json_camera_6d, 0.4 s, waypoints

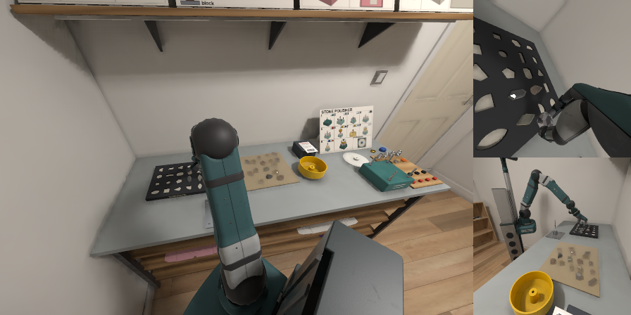R -197 67 887, 15 70 70, -58 -51 63, 14, tips 16 26 124, 15 66 125, 6 44 64. Base. Head -51 39. Camera 1443, 0 -78 -63
{"arm": {"position": [-0.197, 0.067, 0.887], "rotation": [-0.801, 0.501, -0.326, -0.579, -0.512, 0.634], "gripper": 0.014, "thumb": [0.016, 0.026, 0.124], "index": [0.015, 0.066, 0.125], "middle": [0.006, 0.044, 0.064]}, "base": [0.000, 0.000, 0.000], "head": [-0.891, 0.680]}

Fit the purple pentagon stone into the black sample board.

{"arm": {"position": [-0.302, 0.090, 0.867], "rotation": [-0.706, 0.559, -0.434, -0.698, -0.449, 0.557], "gripper": 0.001, "thumb": [0.016, 0.033, 0.123], "index": [0.016, 0.059, 0.124], "middle": [0.006, 0.045, 0.062]}, "base": [0.000, 0.000, 0.000], "head": [-0.890, 0.681]}
